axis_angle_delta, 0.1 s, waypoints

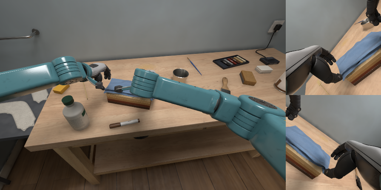R 563 -25 134, 25 -6 -97, 94 -23 26, 45, tips 15 17 124, 21 77 125, 4 77 125. L 611 170 135, 25 -7 -97, -94 23 -26, 44, tips 15 -17 124, 21 -76 125, 4 -76 125. Base. Head 0 45. Camera 136 0 526, 71 0 -71, 0 -100 0

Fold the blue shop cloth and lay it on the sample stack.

right position: -0.7 0.2 5.1; rotation: -0.62 -0.65 0.45 1.0; gripper: 6.0; thumb: 0.0 -0.8 0.0; index: 0.0 0.7 0.0; middle: 0.0 0.7 0.0
left position: -0.8 0.2 5.1; rotation: -0.09 -0.79 0.60 0.8; gripper: 6.0; thumb: 0.0 0.9 0.0; index: 0.0 -0.8 0.0; middle: 0.0 -0.9 0.0
base: 0.1 0.0 0.0
head: 0.6 -0.1
